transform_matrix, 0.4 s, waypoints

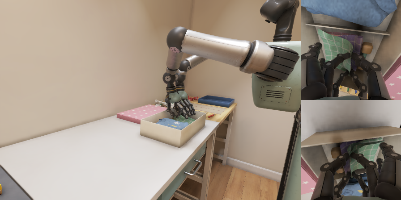R 504 -23 66, -21 11 -97, -98 -4 21, 0, tips 0 -11 145, 23 77 145, 0 5 147, -23 78 145. L 506 61 68, -21 -12 -97, 98 0 -21, 0, tips 0 10 145, 23 -78 145, 0 -8 145, -23 -78 145. Base. Camera 96 970 352, 54 -82 -19, -83 -56 5
right matrix: 0.013 -0.978 -0.209 0.504 -0.994 -0.035 0.107 -0.023 -0.112 0.206 -0.972 0.066; gripper: 0.000; thumb: 0.000 -0.011 0.145; index: 0.023 0.077 0.145; middle: 0.000 0.005 0.147; ring: -0.023 0.078 0.145
left matrix: -0.023 0.977 -0.211 0.506 0.993 -0.003 -0.122 0.061 -0.120 -0.212 -0.970 0.068; gripper: 0.000; thumb: 0.000 0.010 0.145; index: 0.023 -0.078 0.145; middle: 0.000 -0.008 0.145; ring: -0.023 -0.078 0.145
base: 0.000 0.000 0.000

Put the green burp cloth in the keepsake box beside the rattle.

right matrix: 0.014 -0.980 -0.198 0.507 -0.994 -0.035 0.105 -0.022 -0.110 0.195 -0.975 0.061; thumb: 0.000 0.004 0.138; index: 0.023 0.078 0.145; middle: 0.000 -0.018 0.134; ring: -0.023 0.077 0.145
left matrix: -0.021 0.980 -0.200 0.508 0.992 -0.004 -0.123 0.061 -0.122 -0.201 -0.972 0.063; thumb: 0.000 -0.005 0.138; middle: 0.000 0.013 0.135
